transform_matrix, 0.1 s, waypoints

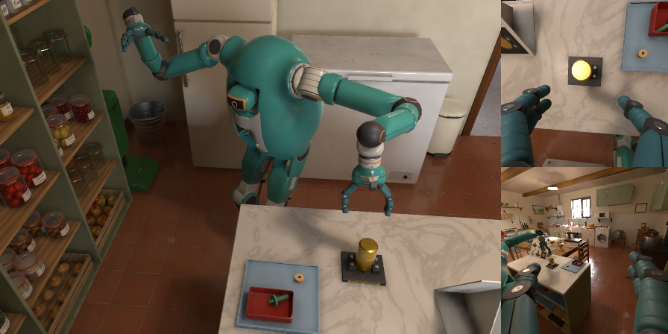R 383 -231 513, 34 94 -7, 94 -34 1, 126, tips 0 -75 146, 12 74 147, -12 74 147. L 231 647 222, 9 20 -98, 64 -76 -9, 100, tips 0 59 146, 12 -58 147, -12 -58 147. Base. Camera 1023 1030 1047, -52 -58 -63, -74 68 -2
right matrix: 0.012 0.942 0.336 0.383 0.069 -0.336 0.939 -0.231 0.998 0.012 -0.069 0.513; gripper: 0.126; thumb: 0.000 -0.075 0.146; index: 0.012 0.074 0.147; middle: -0.012 0.074 0.147
left matrix: 0.764 0.638 0.093 0.231 0.614 -0.764 0.199 0.647 0.198 -0.095 -0.976 0.222; gripper: 0.100; thumb: 0.000 0.059 0.146; index: 0.012 -0.058 0.147; middle: -0.012 -0.058 0.147
base: 0.000 0.000 0.000

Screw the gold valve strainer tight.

right matrix: 0.012 0.942 0.334 0.383 0.070 -0.334 0.940 -0.231 0.997 0.012 -0.070 0.513
left matrix: 0.620 0.775 0.120 0.224 0.735 -0.628 0.256 0.633 0.273 -0.071 -0.959 0.236; thumb: 0.000 0.058 0.145
